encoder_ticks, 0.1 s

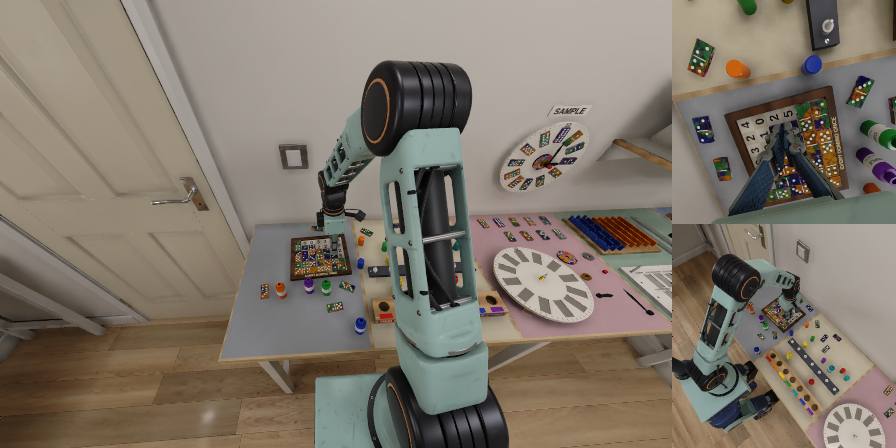R joints -7 35 8 106 -7 40 -75, 495 112 884, -1 0 -100, -100 -7 1, 3. Torso joints 361. Base. Head -3 45. Camera 1 131 1500, 71 -4 -71, -5 -100 0
1965,2445,2137,3255,1970,2504,1195,3,361,0,0,2048,2014,2560

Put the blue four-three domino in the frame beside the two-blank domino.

1963,2446,2137,3256,1970,2502,1197,7,361,0,0,2048,2014,2560
